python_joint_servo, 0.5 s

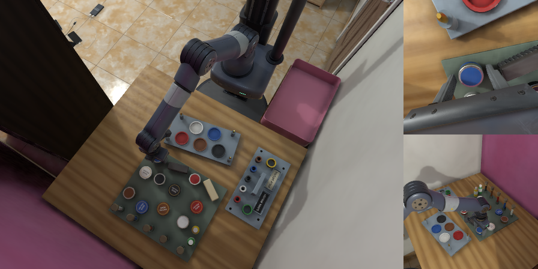R joints 12 62 54 0 64 -13, 643 -125 29, 0 0 -100, -1 100 0, 66. Torso joints 472. Base. Camera 824 168 1116, -31 -14 -94, -44 90 1
arm.servo_j([0.213, 1.074, 0.948, 0.003, 1.119, -0.222])
arm.gripper.move(0.066)
torso.move(0.472)
base.move(0.000, 0.000, 0.000)

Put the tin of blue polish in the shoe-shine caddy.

arm.servo_j([0.210, 1.074, 0.947, -0.003, 1.118, -0.217])
arm.gripper.move(0.022)
